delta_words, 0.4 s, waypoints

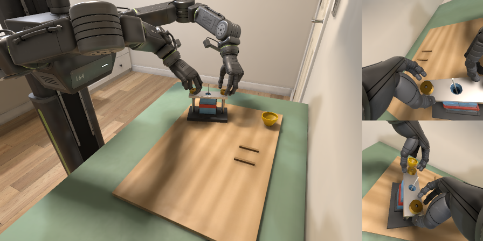R 25 353 718, 15 97 18, 76 0 -65, 34, tips 10 15 104, 22 64 105, 2 60 105, -9 35 50, -18 35 45. L 140 353 705, -23 97 -7, -34 -1 94, 44, tips 12 -12 104, 20 -68 106, 5 -69 105, -9 -35 49, -19 -34 44. Base. Camera 1261, -2 57 82, 100 4 0

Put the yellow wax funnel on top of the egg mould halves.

R left 49 up 42 near 57 tipnear 7 tipleft 5 open 2t502498500i498499500m503503500r500498504l501498504 L right 72 up 13 near 31 tipaway 3 ccw 7 tipright 6 open 23t500512500i500489500m500490500r500501506l501501505 B500500500
